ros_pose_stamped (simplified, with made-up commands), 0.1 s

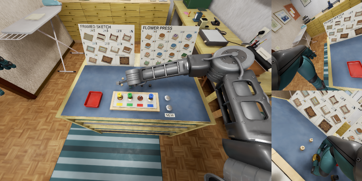R 602 -150 890, 0 0 -100, 97 -26 0, 13, tips 17 27 107, 18 65 108, 6 45 65, -11 42 58. L 560 272 1213, 0 0 -100, -100 0 0, 96, tips 15 12 123, 21 -106 124, 4 -106 125, -13 -107 122. Base. Head -24 58. Camera 223 -28 1430, 49 -22 -85, -41 -91 0
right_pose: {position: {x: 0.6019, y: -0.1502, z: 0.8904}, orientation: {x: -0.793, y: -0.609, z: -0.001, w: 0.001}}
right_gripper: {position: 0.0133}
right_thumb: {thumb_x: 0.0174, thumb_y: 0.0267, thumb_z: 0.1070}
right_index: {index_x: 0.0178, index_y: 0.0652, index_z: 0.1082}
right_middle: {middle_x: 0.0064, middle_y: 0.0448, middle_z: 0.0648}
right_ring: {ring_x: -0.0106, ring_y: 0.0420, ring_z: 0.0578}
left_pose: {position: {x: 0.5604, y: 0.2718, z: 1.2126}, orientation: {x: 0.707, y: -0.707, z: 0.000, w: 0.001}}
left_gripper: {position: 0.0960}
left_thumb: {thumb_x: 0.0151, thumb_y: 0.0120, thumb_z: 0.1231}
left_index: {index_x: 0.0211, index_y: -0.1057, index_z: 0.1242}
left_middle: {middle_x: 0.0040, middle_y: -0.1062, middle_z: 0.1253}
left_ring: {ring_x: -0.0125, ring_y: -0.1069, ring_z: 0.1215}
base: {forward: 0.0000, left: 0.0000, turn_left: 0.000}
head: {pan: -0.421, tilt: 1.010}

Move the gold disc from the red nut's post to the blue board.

right_pose: {position: {x: 0.6021, y: -0.1510, z: 0.8859}, orientation: {x: -0.793, y: -0.609, z: -0.001, w: 0.001}}
right_gripper: {position: 0.0000}
right_thumb: {thumb_x: 0.0170, thumb_y: 0.0299, thumb_z: 0.1059}
right_index: {index_x: 0.0176, index_y: 0.0611, index_z: 0.1064}
right_middle: {middle_x: 0.0064, middle_y: 0.0445, middle_z: 0.0649}
right_ring: {ring_x: -0.0107, ring_y: 0.0420, ring_z: 0.0578}
left_pose: {position: {x: 0.5604, y: 0.2719, z: 1.2126}, orientation: {x: 0.707, y: -0.707, z: 0.000, w: 0.001}}
base: {forward: -0.0001, left: 0.0000, turn_left: 0.000}
